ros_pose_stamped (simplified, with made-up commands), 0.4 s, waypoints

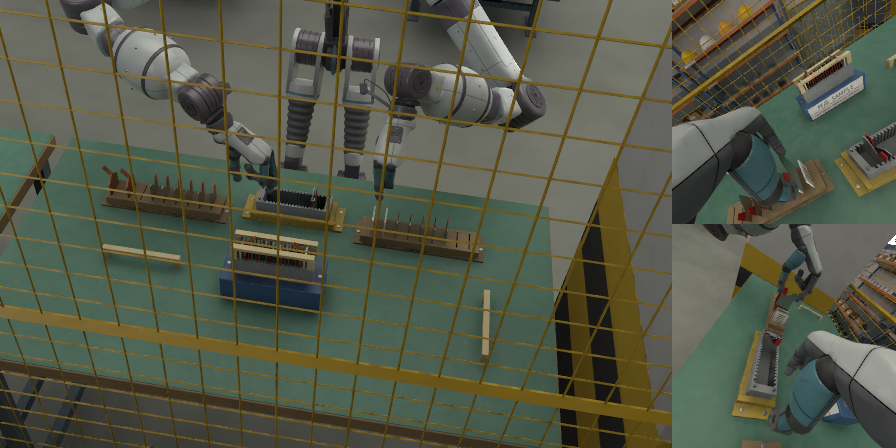R 614 -106 111, 0 0 -100, 31 95 0, 43, tips 21 14 153, 22 101 154, 8 54 93. L 615 203 158, 1 -1 -100, -100 2 -1, 30, tips 21 -23 153, 22 -90 155, 9 -56 79. Base. Camera 2002 209 1420, -70 -5 -71, -14 99 6
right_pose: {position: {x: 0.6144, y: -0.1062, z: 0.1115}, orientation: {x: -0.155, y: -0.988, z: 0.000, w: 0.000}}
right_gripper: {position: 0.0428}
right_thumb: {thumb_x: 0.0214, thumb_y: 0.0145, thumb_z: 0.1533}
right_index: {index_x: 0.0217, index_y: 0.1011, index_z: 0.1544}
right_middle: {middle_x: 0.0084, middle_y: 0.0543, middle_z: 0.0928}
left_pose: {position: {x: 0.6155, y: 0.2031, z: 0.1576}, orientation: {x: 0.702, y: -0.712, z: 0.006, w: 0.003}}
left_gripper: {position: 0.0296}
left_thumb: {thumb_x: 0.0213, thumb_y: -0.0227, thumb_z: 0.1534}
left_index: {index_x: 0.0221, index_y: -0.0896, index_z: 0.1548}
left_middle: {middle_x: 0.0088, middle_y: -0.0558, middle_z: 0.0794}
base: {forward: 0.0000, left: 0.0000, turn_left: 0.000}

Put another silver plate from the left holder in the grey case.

right_pose: {position: {x: 0.6196, y: -0.1572, z: 0.1127}, orientation: {x: -0.464, y: -0.886, z: -0.002, w: -0.004}}
right_gripper: {position: 0.0426}
right_thumb: {thumb_x: 0.0214, thumb_y: 0.0152, thumb_z: 0.1533}
right_index: {index_x: 0.0217, index_y: 0.1013, index_z: 0.1544}
right_middle: {middle_x: 0.0084, middle_y: 0.0547, middle_z: 0.0926}
left_pose: {position: {x: 0.6085, y: 0.1160, z: 0.1571}, orientation: {x: 0.705, y: -0.709, z: 0.007, w: 0.004}}
left_gripper: {position: 0.0144}
left_thumb: {thumb_x: 0.0224, thumb_y: -0.0303, thumb_z: 0.1525}
left_index: {index_x: 0.0230, index_y: -0.0821, index_z: 0.1538}
left_middle: {middle_x: 0.0088, middle_y: -0.0559, middle_z: 0.0794}
